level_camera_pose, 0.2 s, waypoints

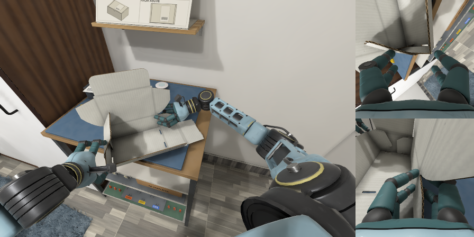R -84 441 465, -93 30 -21, -27 -18 94, 0, tips 19 3 127, 19 15 129, -19 8 129, -19 -4 130. L -245 406 253, -8 68 73, 7 73 -68, 75, tips 18 46 131, 19 -46 131, -19 -46 131, -19 46 131. Base. Head -33 43. Camera 506, 0 68 73, 100 0 0
R479610366407530479473482594000t500500500i500500500m500500500r500500500 L439602313492568573507573432075t500500500i500500500m500500500r500500500 B500500500 E500500

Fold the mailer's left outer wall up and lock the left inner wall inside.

R479612366408532478472483594000t499520486i500460472m500465472r500536469 L440602315482569570516573433072i500503501
